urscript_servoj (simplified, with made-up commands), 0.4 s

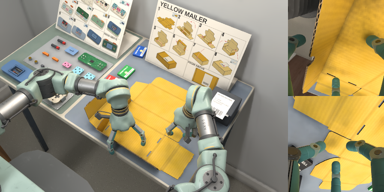R joints 85 32 -82 72 -118 103 97, 601 -180 55, 1 22 -97, -1 97 22, 44, tips 0 -30 147, 26 15 147, -26 15 147. L joints 77 13 -77 92 -129 111 93, 460 -33 31, -13 -18 -98, 60 77 -22, 119, tips 0 67 146, 59 -33 147, -59 -34 146. Torso joints 292. Base. Camera 24 -425 1015, 52 36 -78, 57 -82 0
right: servoj([1.4831, 0.5624, -1.4328, 1.2624, -2.0608, 1.7924, 1.6916])
right: rq_move(177)
right: set_thumb([0.000, -0.030, 0.147])
right: set_index([0.026, 0.015, 0.147])
right: set_middle([-0.026, 0.015, 0.147])
left: servoj([1.3470, 0.2277, -1.3525, 1.6060, -2.2505, 1.9434, 1.6309])
left: rq_move(41)
left: set_thumb([0.000, 0.067, 0.146])
left: set_index([0.059, -0.033, 0.147])
left: set_middle([-0.059, -0.034, 0.146])
set_torso([0.292])
set_base([0.000, 0.000, 0.0000])

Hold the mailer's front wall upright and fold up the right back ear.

right: servoj([1.4826, 0.5545, -1.4350, 1.2439, -2.0587, 1.7927, 1.6810])
right: rq_move(176)
left: servoj([1.3201, 0.2284, -1.3551, 1.5828, -2.2450, 1.9213, 1.6124])
left: rq_move(38)
left: set_thumb([0.000, 0.068, 0.147])
left: set_index([0.059, -0.034, 0.147])
left: set_middle([-0.058, -0.034, 0.147])
set_base([0.000, 0.000, 0.0001])
